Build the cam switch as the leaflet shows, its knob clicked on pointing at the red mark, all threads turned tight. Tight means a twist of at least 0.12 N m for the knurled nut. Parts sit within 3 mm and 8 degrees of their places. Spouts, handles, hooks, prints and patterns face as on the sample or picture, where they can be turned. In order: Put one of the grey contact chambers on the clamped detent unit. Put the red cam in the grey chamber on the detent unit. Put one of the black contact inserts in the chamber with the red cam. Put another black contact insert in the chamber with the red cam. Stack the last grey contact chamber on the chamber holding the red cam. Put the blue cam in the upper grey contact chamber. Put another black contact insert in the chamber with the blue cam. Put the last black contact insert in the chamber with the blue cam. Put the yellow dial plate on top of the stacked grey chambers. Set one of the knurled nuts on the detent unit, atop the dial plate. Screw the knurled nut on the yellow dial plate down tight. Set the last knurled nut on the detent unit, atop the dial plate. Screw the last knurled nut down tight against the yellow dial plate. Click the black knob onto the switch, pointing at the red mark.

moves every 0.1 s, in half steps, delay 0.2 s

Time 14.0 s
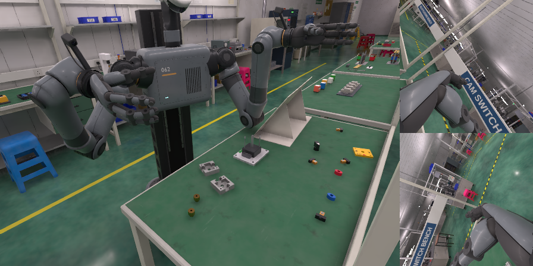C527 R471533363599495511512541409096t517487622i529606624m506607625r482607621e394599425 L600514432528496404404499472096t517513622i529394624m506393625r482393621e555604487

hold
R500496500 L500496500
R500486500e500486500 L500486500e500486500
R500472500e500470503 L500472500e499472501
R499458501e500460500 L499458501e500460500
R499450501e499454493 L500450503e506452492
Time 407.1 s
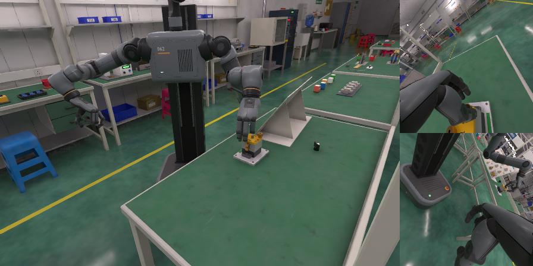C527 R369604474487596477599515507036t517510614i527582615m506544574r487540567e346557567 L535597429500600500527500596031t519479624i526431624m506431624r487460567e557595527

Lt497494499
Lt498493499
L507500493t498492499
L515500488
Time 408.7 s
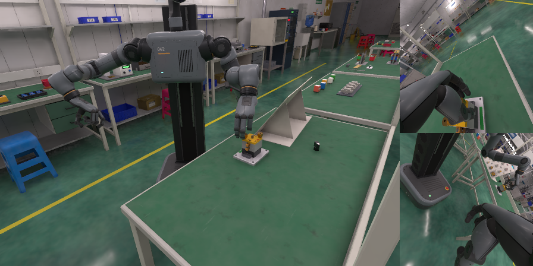C527 R369604474487596477599515507036t517510614i527582615m506544574r487540567e346557567 L533597435500600500526500596030t517476624i525432624m506428625r487460567e556597532

L513500495
L520500499m500499500
L523500494t498497499
L525500488t496496499
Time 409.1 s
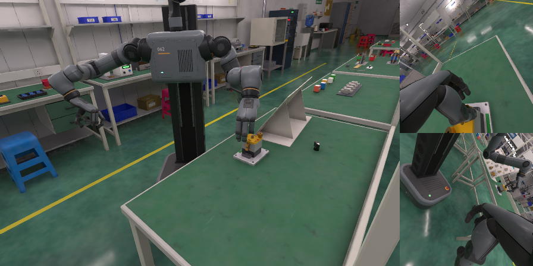C527 R369604474487596477599515507036t517510614i527582615m506544574r487540567e346557567 L534597429500600500527500596031t519479624i526430624m506431624r487460567e556596527

L525500505
L527500535t498493498
L518500541t500497499
L500498524t501500500
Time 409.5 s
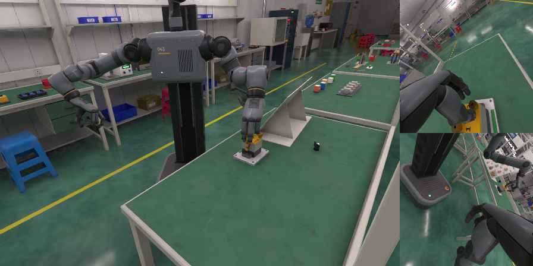C527 R369604473487596477599515507036t517510614i527582615m506544574r487540567e346557567 L539597429500600500526500596031t516478624i526430624m506430625r487460567e558595528

L483500510t501502501
L469502510i499506500
L464500514i499507499
L463498511i499507499
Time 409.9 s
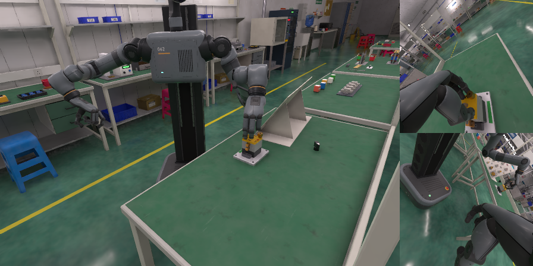C527 R369604473487596477599515507036t517510614i527582615m506544574r487540567e346557567 L540597434500600499526501597031t516475623i526425625m506430625r487460567e558596533

L472500488i500503500m500505499
L488500458i500499500m500507498
L500500457m500503499
L509502477i500498500m500501500
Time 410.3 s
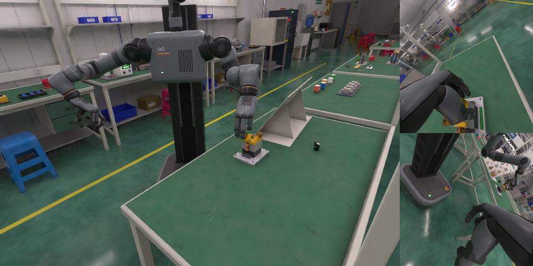C527 R369604473487596477599515507036t517510614i527582615m506544574r487540567e346557567 L534597436500600500526500596031t516476624i525432624m506426625r487460567e556597532

L515500496m500499501
L520498499
L523500494t498497499
L525502488t497496499
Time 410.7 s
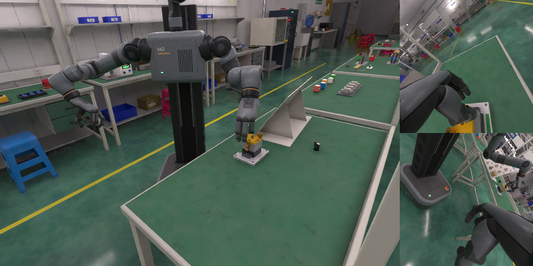C527 R369604474487596477599515507036t517510614i527582615m506544574r487540567e346557567 L534597429500600500527500596031t518479624i526431624m506431624r487460567e557595527

L525502505t497494499
L527500535t499493499
L516498540t500497500
L500498522t501500500
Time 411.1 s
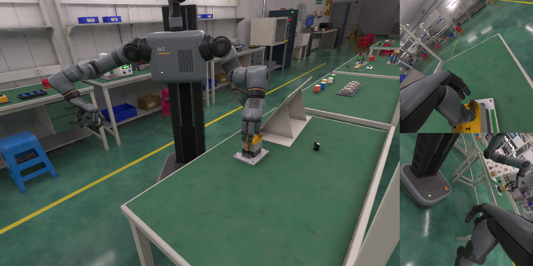C527 R369604474487596477599515507036t517510614i527582615m506544574r487540567e346557567 L539597428500600500526500596032t516479624i526430625m506430625r487460567e558595528

L483502508
L468500507t501502500i500505499
L463498511i499506499
L463500511
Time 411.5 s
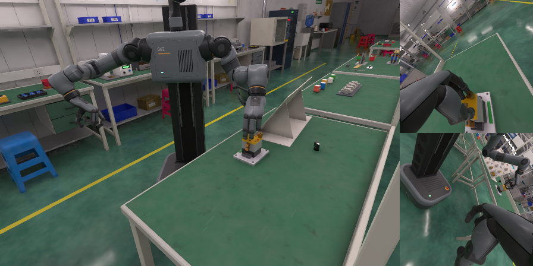C527 R369604473487596477599515507036t517510614i527582615m506544574r487540567e346557567 L540598434500600500526500596030t516475623i526426625m506430625r487460567e558596533

L474502492i500501500m500503499e486504485
L493500464i500499500m500505498
L504500462m500502499
L509500480
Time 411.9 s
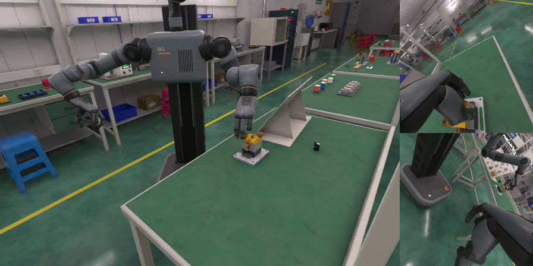C527 R369604474487596477599515507036t517510614i527582615m506544574r487540567e346557567 L534598436500600500526500596030t517476623i525432624m506428626r487460567e556597532

L512500496
L519500501m500499500
L517500500t498498500
L509500497
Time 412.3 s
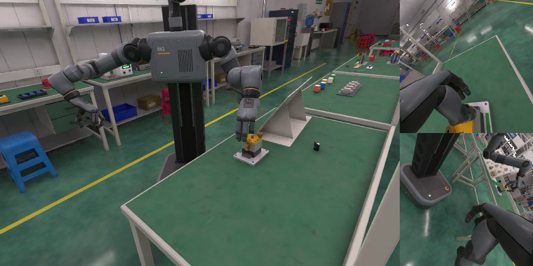C527 R369604474487596477599515507036t517510614i527582615m506544574r487540567e346557567 L535597430500600500527500596030t518478624i526431624m506431624r487460567e556596528

Lt499497500
Lt499496500
hold
L506500495t499495499
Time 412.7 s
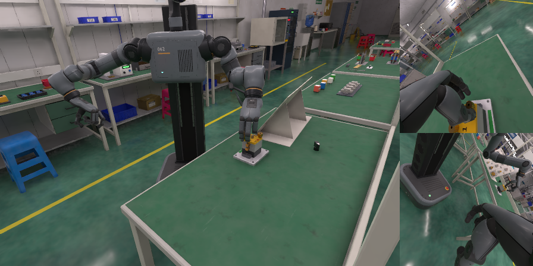C527 R369604474487596477599515507036t517510614i527582615m506544574r487540567e346557567 L537597430500600500526500596032t517479624i526431624m506430624r487460567e557595528

L514500490
L519500503t500494499
L524500529
L515500535t501499500
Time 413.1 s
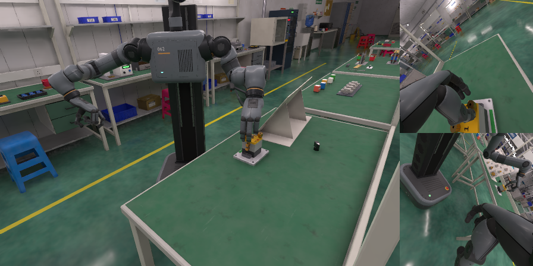C527 R369604474487596477599515507036t517510614i527582615m506544574r487540567e346557567 L538597429500600500526500596031t516478624i526431624m506430624r487460567e557595527

L500500522t501502500
L483500510t501503500i500501500
L470500509
L463500511i500505499
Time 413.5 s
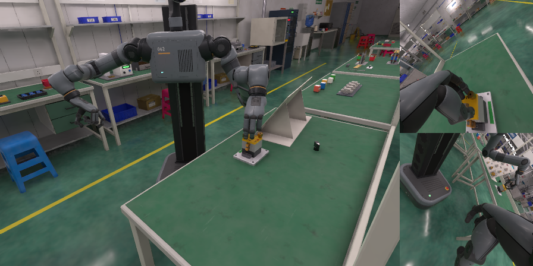C527 R369604474487596477599515507036t517510614i527582615m506544574r487540567e346557567 L541597434500600499526501597029t516474623i526427625m506430624r487460567e558596533

L463500511
L482500498i500501500m500503500
L509500480m500505499
L519500476500490500500i500499501
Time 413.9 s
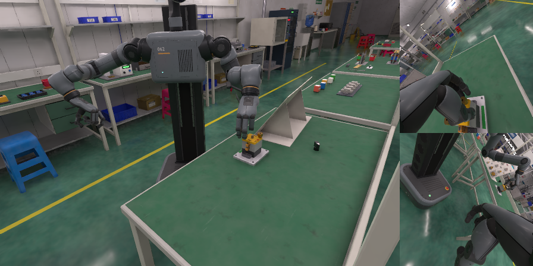C527 R369604474487596477599515507036t517510614i527582615m506544574r487540567e346557567 L535597435500600500526500596031t517476623i526431624m506426625r487460567e556597533

L516500487500476500500m500501500
L507500497500452500500
L500500500500428500500
L498500499501414498500m500499500
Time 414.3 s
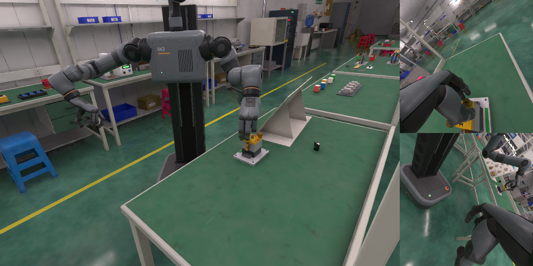C527 R369604473487596477599515507036t517510614i527582615m506544574r487540567e346557567 L537598432500600500518500598029t517476623i526430625m506431624r487460567e556596530

L500500500501412498500
L500498500498438499500
L497498501498474499500
hold
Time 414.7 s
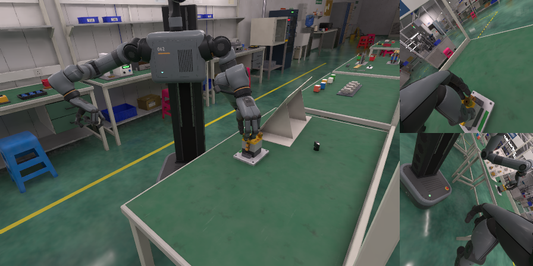C527 R369604474487596477599515507036t517510614i527582615m506544574r487540567e346557567 L537598432500600500467499594029t517476623i526430625m506430625r487460567e547599527

hold
Li500502499m500501500
Lt500496500i499506499m500505500
Li499506500
Li500504500m500505500
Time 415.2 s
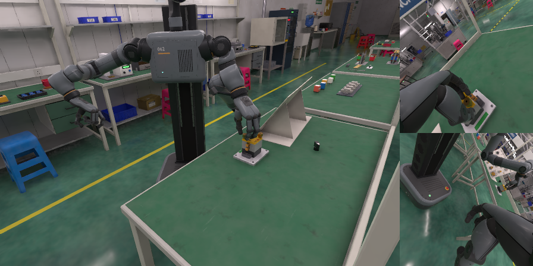C527 R369604474487596477599515507036t517510614i527582615m506544574r487540567e346557567 L537597432500600500449500586029t517476623i526431625m506430624r487460567e545600526

Lt500497500i500504500m500505500
Lt500497500i500505500m500505500
Lt500497500m500505500
Lt500497500i500505500m500505500
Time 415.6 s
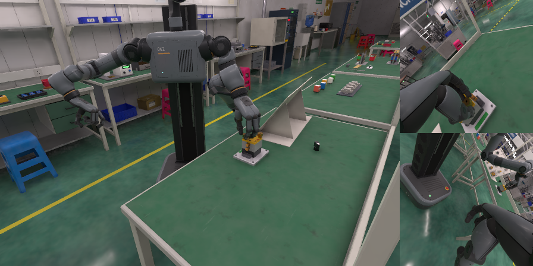C527 R369604474487596477599515507036t517510614i527582615m506544574r487540567e346557567 L537597432500600500449500586020t517473623i525436625m506435625r487460567e545600525

Lt500496500i500499500m500500499
Lt500499500m500499499
Lt501491498i500506498m500506498r500500499
Lt502479492i499514495m500513495r500500497
Lt504468485i498520492m500518491
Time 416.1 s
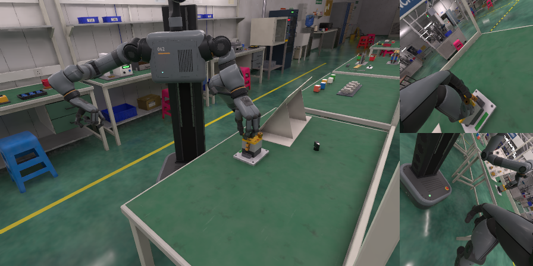C527 R369604473487596477599515507036t517510614i527582615m506544574r487540567e346557567 L537597432500600500449500586014t517469624i525439625m506439625r487460567e545600525

Lt504468485m500517491r500500497
L502500501i498518493r500500497
Lt503469486m500517492r500500497
Lt503470486m500516492r500500497
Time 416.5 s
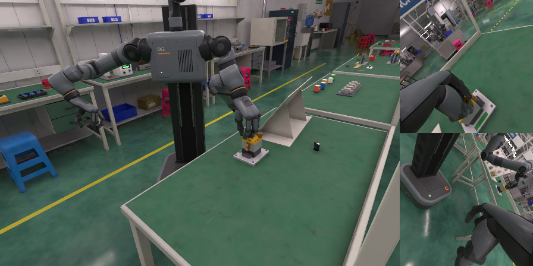C527 R369604473487596477599515507036t517510614i527582615m506544574r487540567e346557567 L537598432500600500449500586008t518466623i525441624m506441624r487460564e545600526

Lt501475490i499515494m500514494r500500497
L502500501500510500500t502473488i499516493m500515493
L502500501500526500500t503469486i499518493m500516492r500499497
L502500501500534500500t503469485i499518492
